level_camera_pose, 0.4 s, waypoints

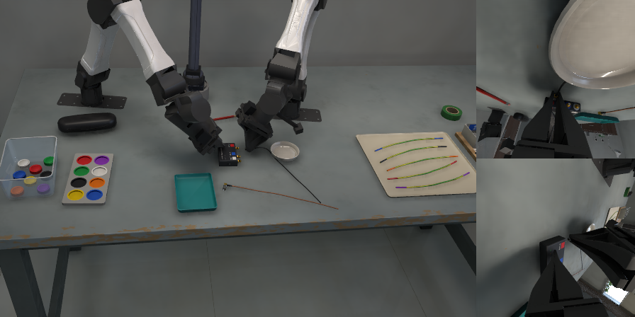R 15 835 1106, 71 70 8, 64 -70 32, 0. L 94 852 1119, -56 82 -9, 16 0 -99, 8. Camera 865, 4 62 78, 100 -7 0
R504709527571570508564430532000 L523713530444582491516500401008

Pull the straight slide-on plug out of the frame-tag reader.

R504709527571569508564430532000 L533704527451587494514501401000
